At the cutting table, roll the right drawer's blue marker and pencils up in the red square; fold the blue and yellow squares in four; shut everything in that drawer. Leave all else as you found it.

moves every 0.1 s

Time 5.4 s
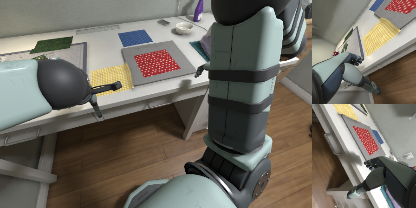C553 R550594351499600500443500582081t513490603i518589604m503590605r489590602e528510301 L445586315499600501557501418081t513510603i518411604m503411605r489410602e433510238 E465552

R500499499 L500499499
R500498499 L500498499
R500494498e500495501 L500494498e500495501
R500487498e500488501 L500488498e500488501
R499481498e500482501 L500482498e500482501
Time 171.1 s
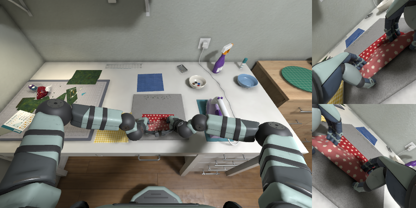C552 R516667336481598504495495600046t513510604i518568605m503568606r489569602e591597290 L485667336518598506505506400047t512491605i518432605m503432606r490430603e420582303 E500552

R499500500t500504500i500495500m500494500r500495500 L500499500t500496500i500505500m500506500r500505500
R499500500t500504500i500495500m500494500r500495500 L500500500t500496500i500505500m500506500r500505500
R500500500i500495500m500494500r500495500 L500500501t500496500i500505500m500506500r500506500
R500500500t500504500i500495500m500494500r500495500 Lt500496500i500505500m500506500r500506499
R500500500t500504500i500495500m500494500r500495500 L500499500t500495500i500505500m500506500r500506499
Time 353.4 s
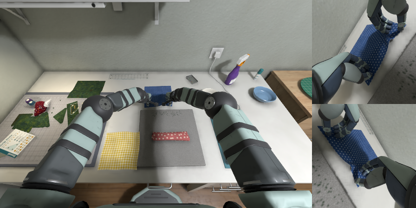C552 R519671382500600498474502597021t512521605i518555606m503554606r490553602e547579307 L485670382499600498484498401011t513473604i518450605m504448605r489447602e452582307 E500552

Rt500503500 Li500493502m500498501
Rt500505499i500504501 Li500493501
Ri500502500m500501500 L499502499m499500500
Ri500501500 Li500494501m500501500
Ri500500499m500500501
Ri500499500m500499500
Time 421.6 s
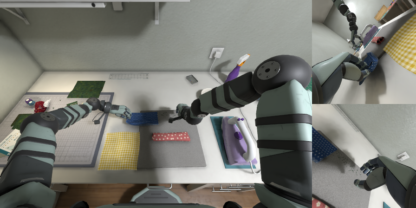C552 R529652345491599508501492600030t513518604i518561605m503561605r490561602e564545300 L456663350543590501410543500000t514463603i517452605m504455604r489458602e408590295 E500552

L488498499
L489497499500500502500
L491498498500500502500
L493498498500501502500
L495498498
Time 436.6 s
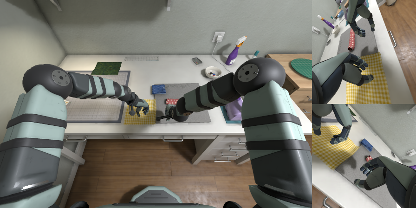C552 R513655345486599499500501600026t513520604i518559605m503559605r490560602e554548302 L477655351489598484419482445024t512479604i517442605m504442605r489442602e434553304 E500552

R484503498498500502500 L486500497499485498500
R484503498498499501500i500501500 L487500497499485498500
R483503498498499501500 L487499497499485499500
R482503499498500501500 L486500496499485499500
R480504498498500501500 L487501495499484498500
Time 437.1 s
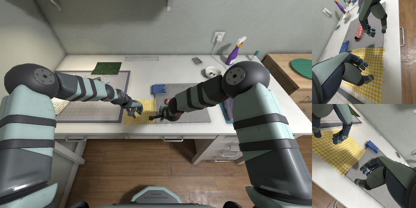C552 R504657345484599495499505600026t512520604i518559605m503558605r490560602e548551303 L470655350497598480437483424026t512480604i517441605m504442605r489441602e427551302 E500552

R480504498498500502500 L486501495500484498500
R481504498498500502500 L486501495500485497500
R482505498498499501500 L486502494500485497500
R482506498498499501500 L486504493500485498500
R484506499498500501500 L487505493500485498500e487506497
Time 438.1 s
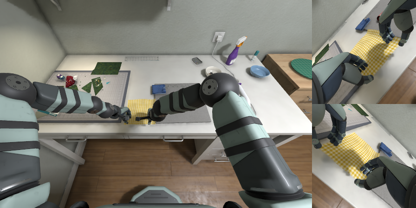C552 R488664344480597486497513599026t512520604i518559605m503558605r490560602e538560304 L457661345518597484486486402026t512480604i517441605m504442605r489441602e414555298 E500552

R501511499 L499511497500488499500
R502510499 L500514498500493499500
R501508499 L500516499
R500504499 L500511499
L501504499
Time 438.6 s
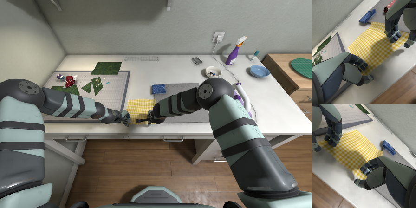C552 R487669344480597486497514599026t512520604i518559605m503558605r490560602e537564305 L456668344521597486497486401026t512480604i517441605m504442605r489441602e414560299 E500552

hold
hold
hold
hold
hold
L502499500
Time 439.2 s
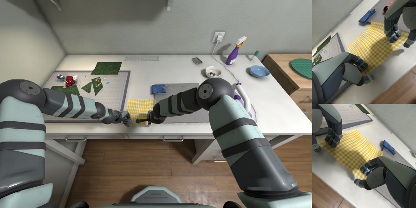C552 R487669344480597486497513599026t512520604i518559605m503558605r490560602e537564305 L457668344521597486497487401026t512480604i517441605m504442605r489441602e415560300 E500552

hold
hold
hold
R502501499 L501500498
R502503499 L501502498
hold
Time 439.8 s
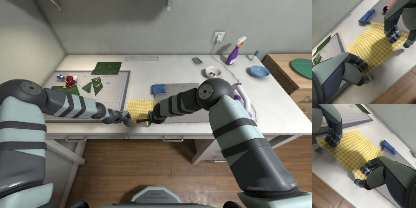C552 R488669344480597486497513599026t512520604i518559605m503558605r490560602e537565305 L457669344521597486497486401026t512480604i517441605m504442605r489441602e415561300 E500552

hold
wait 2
R501500498 L500500499
R501501498
L501501499
R501501499m500501500
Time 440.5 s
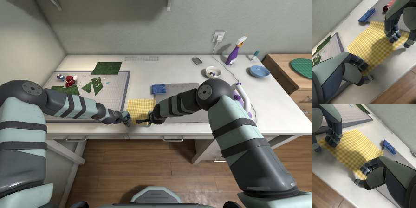C552 R488670344480597486497513599026t512520604i518559605m503558605r490559602e537565305 L457669345521597486497487401026t512480604i517441605m504442605r489441602e415561300 E500552

hold
L501501498m500499500
Rm500501501
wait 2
R501501498
R501501497m500502501r499500501 L501500497r500500501
R501501495 L501500494
R501500492 L501500492
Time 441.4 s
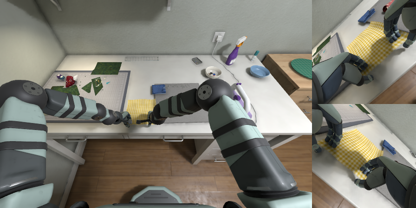C552 R488670343480597487497513599026t512520604i518559605m503559605r489559602e537565305 L457669344521597487497487401026t512480604i517441605m504441605r489441602e415561300 E500552

R501501490 L500500491
R501500489 L500500489
R501500488 L500500488
R500500487 L500500487
R500499487r501500499 L500499487
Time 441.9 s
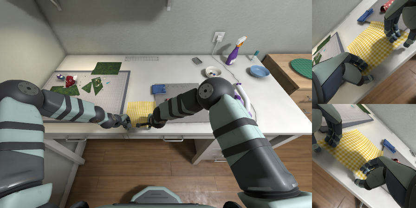C552 R488670338480597487497513599026t512520604i518559605m503560606r489559603e537563305 L457669339521597487497487401026t512480604i517441605m504441605r489441603e413560299 E500552

R501499487 L501499487
R501499487 L501499487
R501499487m500499499 L501499488r500500499
R501500488 L501500488
R501500489 L501500489
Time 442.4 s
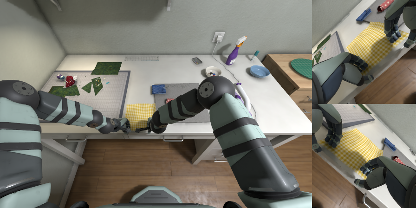C552 R488670332480597486497513599026t512520604i518559605m503559605r490559602e537562305 L457669333521597486497487401026t512480604i517441605m504441605r489441602e412560298 E500552

R500500490 L501500490
R500501491 L501500491
R500501492 L501500492
R500501493 L501501493
R501501494m500500501 L501500495
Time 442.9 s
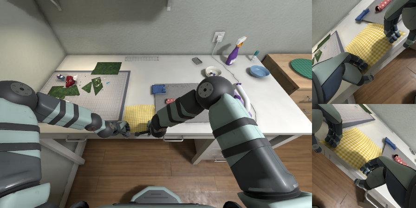C552 R488670328480597487497513599026t512520604i518559605m503559605r490559602e536562305 L457669329521597487497487401026t512480604i517441605m504441605r489441602e411560298 E500552

R501501495r499500501 L501500496
L501500497r500500501
Lm499500501
hold
hold
R501500498m500501500 L500499499
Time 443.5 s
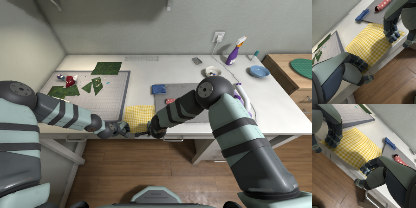C552 R488670328480597487497513599026t512520604i518559605m503558605r489559602e536562305 L457669328521597487497487401026t512480604i517441605m503442605r489441602e411560298 E500552

R502498499 L500498499
R502497500499500501500 L500497499499500501500
R501496501499500501500 L501495499m501500500
R501496503 L502495500
R501497505 L501497501
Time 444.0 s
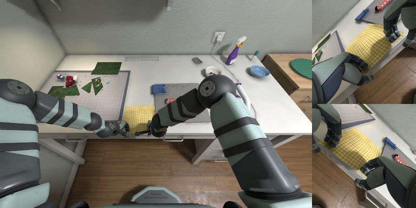C552 R488669328479597485497514599026t512520604i518559605m503559605r489559603e537561304 L457668328520597486497486401026t512480604i517441605m503441606r489441603e411558297 E500552

R501498506 L500498503
R501499507 L501498504
R501500507 L501499504
R501501505 L501500503
R501502504 L501502501
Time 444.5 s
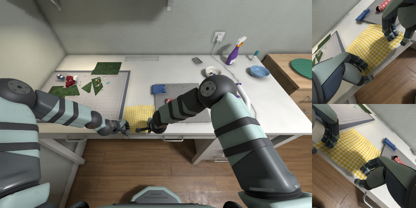C552 R488669332479597485497514599026t512520604i518559605m503559605r489559603e538561304 L457668330520597485497486401026t512480604i517441605m504441606r489441603e411558298 E500552

R501503503 L501503500
R501503502 L501503500
R501502501 L501502500
Rr501501500 L501501500
R501501499
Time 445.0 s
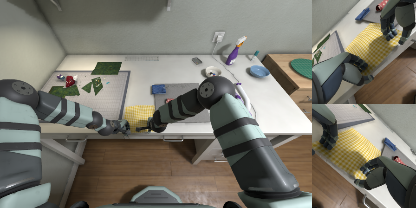C552 R488670333479597486497514599026t512520604i518559605m503559605r489558602e537563305 L457669331520597486497486401026t512480604i517441605m504442606r489441603e412559298 E500552

hold
Rr500502500 Lm500500499
Lr500500499
L501500499
Rr500502500
hold
L501500499
Rr499502501 Lr500500501
hold
Rm500501501 Lm500499501r500499501
L501501498
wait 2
R501501498
R501501497m499501501 L501500498m499500500
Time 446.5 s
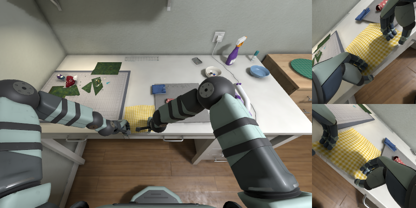C552 R488670334479597486497514599026t512520604i518559605m503559605r489560602e537563305 L457669331520597486497486401026t512480604i517441605m504442605r490442602e412559299 E500552

R501500495499500500500 L501500497
R501500493r500501500 L501500496r500499500
R501501491m500501500 L500500496r500499500
R501500490r500499500 L500500496
R501500490 L500500495
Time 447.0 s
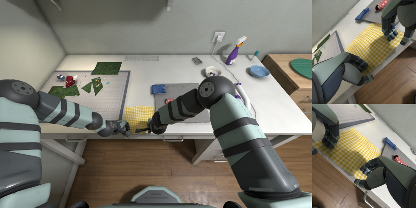C552 R488670331479597485497515599026t512520604i518559605m503559606r489561602e537562305 L457669329520597486497486401026t512480604i517441605m503442605r490440602e412559298 E500552

R501499492r500499500 L501499495
R501499492r500499500 L501499496m501500500
R501500493 L501500497
R501500495m500499500
R501500496 L501500497r500501500
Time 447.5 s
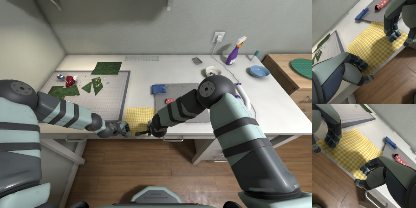C552 R488670328479597485497515599026t512520604i518559605m503560606r489559602e537561304 L457669328520597486497486401026t512480604i517441605m504442605r490440602e411559298 E500552

Rm501499500
hold
hold
hold
R500500497503500500500t500498500i500502500m500502500r500502500 L501500498502500499500t500502500i500498500m500498500r500498500
R500500496506500500500 L500500497504500499500
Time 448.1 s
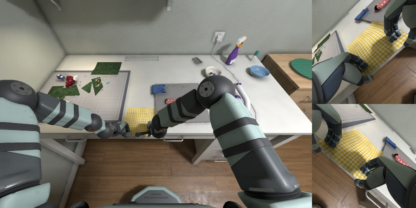C552 R488670327479597486497513599026t512520604i518559605m504559605r489560602e536562304 L457669328520597487497487401026t512480604i517441605m504442605r490441602e411559298 E500552

R501500495508501500500t500497500i500502500m499503500r500503500 L500501496507500499500t500503500i500498500m500497500r500496500
R501501496510501500500 L501502496511500499500r500496500
R501503496512501500500i500501500e494514500 L502502496513499499500i500499500
R501503497514501500500e499522502 L502502497514499499500m499498501r499497501
R501503497514501500500 L502503498514499500500
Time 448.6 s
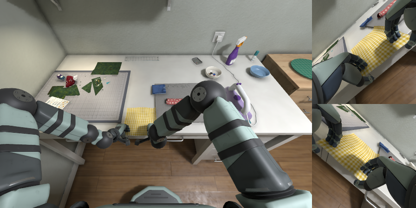C552 R488670326479598503498496600031t512517604i518561605m503562605r489562602e533567305 L457670327522598503498504400031t512483604i518439605m504439605r490437602e407566297 E500552

R502503498514501501500r500498500e497524501 L502503498514499500500t501499500r500501500
R501503498514500501500t500501500i500499500m500499500r500499500e502528500 L501503498514500499500i500501500m500501500r500503500
R501503499513501501500t500502500m500498500r500498500e506531500 L501503499514500499500t500498500m500502500
R502503500512501501500m500499500r500496500 L501502500512500499500t500498500m500501500r500505500
R502502500510500500500t501507499i500496500m500498500r500495500 L501501500510499499500t500493499i500503500m500502500r500506500
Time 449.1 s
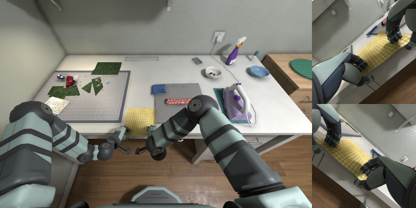C552 R488672327478593530500470595029t512519604i518561605m503560605r489560602e534581304 L457672327522593528499529404029t513481604i517439605m503440605r489439602e410580298 E500552

R501501499508500500500t501512498i500493499m500497500r500495500 L501501500508499499500t501488497i500506499m500503499
R501501499505501501500t501516496i500491498m500495499r500496500 L501500500506500499500t501483496i500509498m501505499r500504500
Rt501514496i500491498m500495499r500496500 Lt501486496i500509498m500505499r500504500
R501500500501500500500t499493502i500502501m500500501r500500499 L501500499502500500500m500504499r500504500
Lt499512503i500495502m500498501r500498500
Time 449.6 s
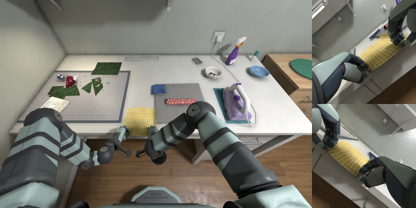C552 R488672327478590538500461592007t514534601i518551604m503555604r489557603e534587304 L457672328523590537500538407004t514464600i517450603m503446604r489444603e412588298 E500552

Rm500502501 L501500498500500500500m500497501
Lr501497499
Ri500501500m500502500
R501500499
Rt500498500i500502500m500504501r500502501 Lt500503501i500498500m500499501r500499500
R501499498t500499500i500501500m500503501r500501501 L501498498t500502501i500499500r499500500
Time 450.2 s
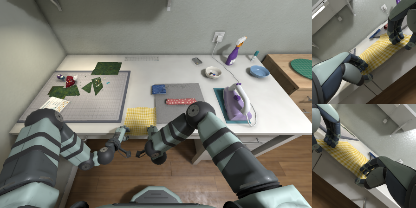C552 R488672327478590538500461592023t512522605i518557605m503558605r489558602e534587303 L457672328523590537500538407023t512478604i518443606m503443605r490441602e412588298 E500552

R501499497t500496500i500504500m501506501r500504500 L501499497t500504500i500496500m500496500r499497500
R501499496t500499500i500501500m500501500r501500500 L501499496t501500500i500500499m500500499r499500500
R501500495t500496500i500504500m500502500r500503500 L501500495501500500500t500503500i500497500m500497500r500497500e496507496
R501501495501500500500t500496500i500504500m500502500r500504500 L501501495502500500500t500504500i500496500m500496500r500496500e493510494
R501501497503500500500 L501501497503500500500e494513493
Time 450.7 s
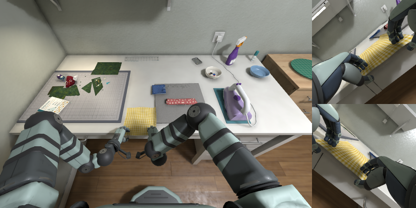C552 R488673326478590538500461592032t512518605i518562605m503562606r489561602e535589303 L457672326523590538500539408031t512482605i518439605m503439605r489438602e410591297 E500552

R501501498504500501500 L501500498504500500500e496513494
R501500498503500501500m500501499 L501500498503500500500e497510495
R501499498502500500500 Le499504498
L501499499501500500500
hold
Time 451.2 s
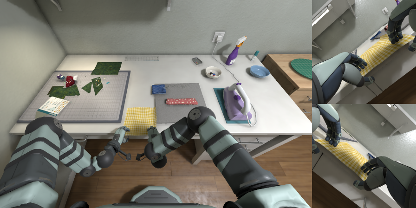C552 R488672326477588542500457590036t512515605i518564605m504564605r489564602e536592303 L457672326523588541500542409036t512485605i518436605m503436605r489436602e409595295 E500552

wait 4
L502499498
hold
hold
hold
R501500500t501497500i500503500m500502500r500503500 L501500499501500500500t500502500i500498500m500498500r500498500
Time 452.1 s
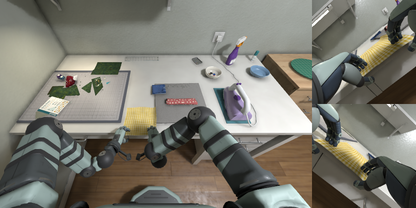C552 R488672326477588542500457590036t512515605i518564605m504564605r489564602e536592303 L457672326523588542500543410036t512485605i518436605m503436605r489436602e409595295 E500552

R501500500501501500500t501498500i500502500m500501500r500502500 L501500500502500500500t500501500i500499500m500499500r500499500e497505496
R501499501502501500500t500495500i500505500m500504500r500505500 L501500501t500504500i500496500m500496500r500496500e494503495
R501500502t500498500i500501500m500501500r500501500 L500500503t500501500i500499500m500499500r500499500e494501495
R500500504t500496500i500504500m500504500r500504500 L500500504t500504500i500496500m500496500r500496500e494498497
R500500505t500496500i500503500m500504500r500503500 L501500505t500505500i500496500m500496500r500496500e495498497
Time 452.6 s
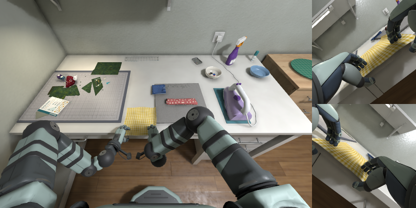C552 R488673328478587544501455589045t512511605i518568605m504568605r489569602e534592302 L457673328523587543500544410043t512488605i518433605m503433605r489432602e407597293 E500552

R500499506 L501500506e495497498
R501499507 L501500507e495497498
R501499508 L501499508
R501499508 L501498508
R501499507 L501499507
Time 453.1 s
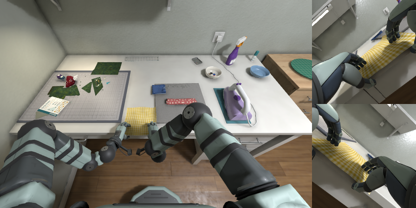C552 R488673332478587544501455589050t512508605i518570605m503571605r489571602e531587303 L457673333523587543500544410049t512492605i518430605m503430605r489429602e405595292 E500552

R501499504 L501499505
R501499502
hold
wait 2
R501499498t500501500r500498500 Lt501498500i500501500r500503500
R501498498t501505500i500497500m500499500r500495500 L501498498t501494500i500503500m500502500r500506500
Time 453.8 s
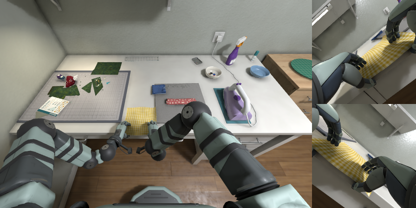C552 R488673333478587544501455589050t512508605i518570605m503571605r489570602e530586303 L457673334523587543500544410049t512492605i518430605m503430605r489430602e405594292 E500552

R501498497t500502500i500499500r500499500 Lt501498500i500501500r500501500
R501498497t500504500i500496500m500496500r500497500 L500498497t500496500i500504500m500505500r500503500
R501498496t500504500i500495500m500495500r500496500 L500498497t500496500i500505500m500505500r500503500
Rr500495500 L501498496m500505500r501505500
R501498496t500504500i500495500m500495500r500495500 L501498496t500496500i500505500m500505500r500505500
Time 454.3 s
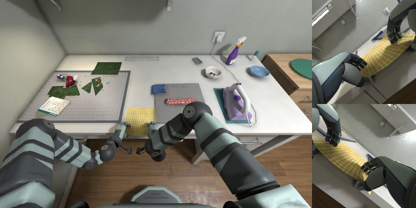C552 R488672333478587544501455590039t513514605i518565605m504566605r489564602e531586303 L457672333523587543500544410038t513486605i518436605m503435605r489435602e405594292 E500552

R501497496t500504500i500495500m500496500r500495500 L501498496t500496500i500505500m500505500r500505500
R501498496t500504500i500495500m500496500r500495500 L501498496t500496500i500505500m500505500r500505500
R501498496t500504500i500495500m500496500r500495500 L501498496t500496500i500505500m500505500r500505500
R501498496t500504500i500495500m500496500r500496500 L501498496t500496500i500505500m500505500r500504500
R501498496t500505500i500495500m500496500r500496500 L501498496t500495500i500505500m500505500r500504500
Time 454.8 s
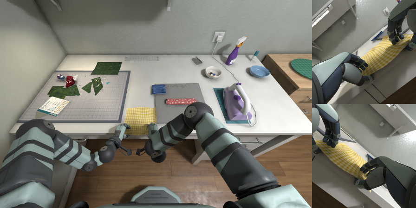C552 R488672331478587544501455589027t513519605i518558605m504560605r489557602e532587303 L457672332523587543500544410025t513481605i518443605m503443605r489443602e405594292 E500552

R501499496t500505500i500496500m500496501r500496500 L501498496t500495500i500504500m500504500r500504500
R501499496t500505500i500495500m500496501r500495500 L501498496t500495500i500504500m500504500r500504500
R501498496t500505500i500496500m500495500 L501498496t500495500i500504500m500504500r500504500
R501498496t500505500i500495500m500494500r500496500 L501498496t500495500i500505500m500505500r500504500
R501498496t500505500i500496500m500494500r500496500 L501498496t500495500i500504500r500504500e497502497
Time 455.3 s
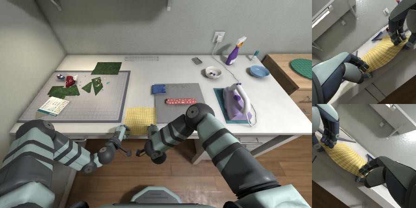C552 R488671330478587544501455589015t513525605i518551606m504554606r489552602e534589303 L457671331523587543500544410013t513474605i518448606m503448605r489448602e404594292 E500552

R501498496t500505500i500495500m500495500r500495500 L501498496t500496499i500503499m500501499r500506500e495503495
R501498496t500505500i500494500m500494500r500495500 L501498496t500492497i500505498m500503499r500507500e495504494
R501498496t499505500i500494500m500494500r500494500 L501498497t499498500i500503500m500503500r500502500e494503494
Rt499506500i500494499m500494500r500494500 L501498497t499498501i500503501m500504501r500503500e496503495
Rt500506499i500493498m500494499r500494500 Li500502501m500504500r500505500e496502496
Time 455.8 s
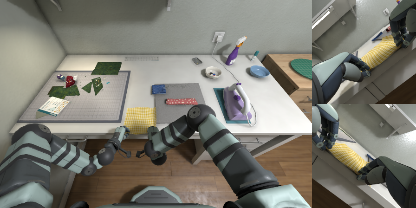C552 R488671329478587544501455590000t512533605i518544606m504545606r489544603e535590303 L457671329523587543500544410001t513468604i518454605m503454605r489455602e402596289 E500552

Rt500506499m500494499r500494500 Lt500497501i500505500m500505500
R501499498t500508499m500494499 Lt500495500i500506499m500506500r500506500
Rt501507498i499497499m500498499r501496499 Lt500494500i500506499m500505500
Rt502513496i498494498m500497498 Lt500492499i500504499
Rt502519494i498489496m501493497 Lt501490497i499505498m500502498
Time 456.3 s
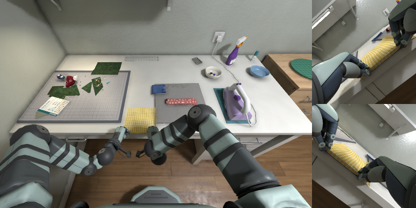C552 R488670329478587544501455589000t512534606i518543606m503542606r489540603e536590303 L457670329523587543500544410000t512467606i518457606m503459606r489462602e401596288 E500552

Lt501484495i499509497m501505498
Lt502481493i498512495m501507497
hold
hold
Rt502518493
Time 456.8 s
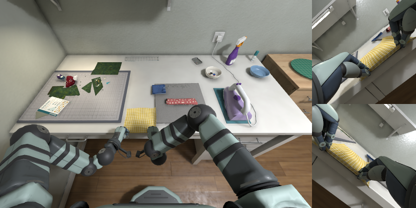C552 R488670329478587544501455589000t512535606i518542606m504541607r489539603e536590303 L457670329523587543500544410000t510466606i514457606m503460606r489462602e401596288 E500552

hold
hold
hold
hold
Lt502483495i503512496m500504498
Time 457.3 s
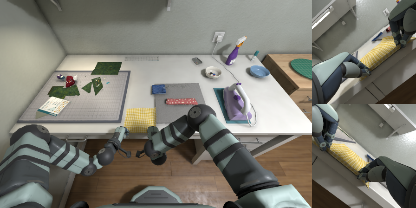C552 R488670329478587544501455589000t512535606i518542605m504541607r489539603e536590303 L457670329523587543500544410000t513466606i514456606m503461606r489462602e401596288 E500552

hold
Lt501483494
Lt500482494m501504498
Lt501481494
Li496511495
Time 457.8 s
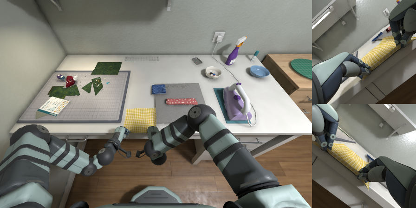C552 R488670329478587544501455589000t512535606i518542605m504541607r489539603e536590303 L457670329523587543500544410000t513464606i520457606m503461606r489462602e401596288 E500552

Rt502518494 Lt501481493i496512495
hold
hold
hold
hold
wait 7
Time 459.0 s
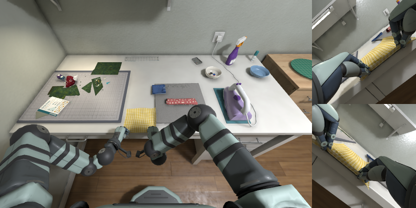C552 R488670329478587544501455589000t512536606i519542606m504542607r489539603e535590303 L457670329523587543500544410000t511464605i518457606m503460607r489462602e401596288 E500552

hold
hold
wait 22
R501496499499500500500 L501495499
R500490500498500500500 L501489500499500500500
R500484501498500501500 L500483501497500500500
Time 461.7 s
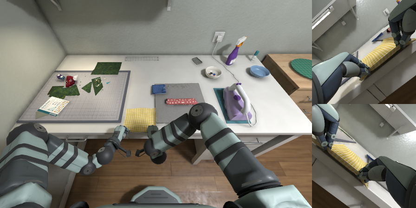C552 R488668329478588542501457590000t513536606i519542606m504541607r490538602e536589304 L457667329523588542500543410000t511464605i518457606m503459607r489462602e400594288 E500552

R501480502497500500500t501514496i498491497m499494497 L501480502496500500500
R501477504496500500500t501510497i499493497m499495497e509477506 L501478505496500500500
R501475507495500500500e509470505 L501476507496500501500
R501474508495499500500t501511497m501496498 L501475508495501501500e487463494
R501474509495499500500 L501475509495501500500e488464491
